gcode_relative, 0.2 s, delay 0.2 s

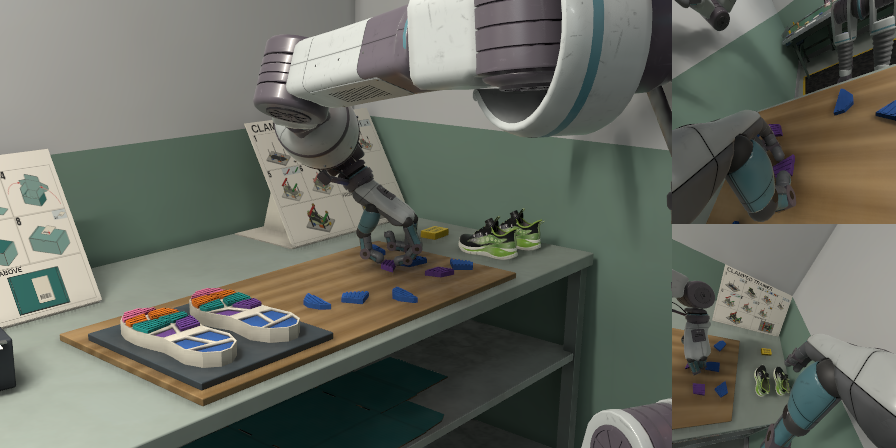R 651 -183 333, 0 0 -100, 100 0 0, 119, tips 21 -14 152, 30 130 154, 6 130 155. L 747 78 23, 0 0 -100, 56 83 0, 9, tips 24 -37 133, 26 -77 135, 9 -54 89. Base. Camera -872 719 539, 92 -30 -24, -31 -95 0

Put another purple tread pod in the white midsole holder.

T2 G91 G1 X-14.2 Y23.4 Z5.9 A0.2 B-0.2 C7.4 S0.0
T2 M100 (thumb) 0.5 -1.0 -0.4
T2 M100 (index) 0.0 1.5 -0.1
T2 M100 (middle) 0.0 -0.1 -2.6
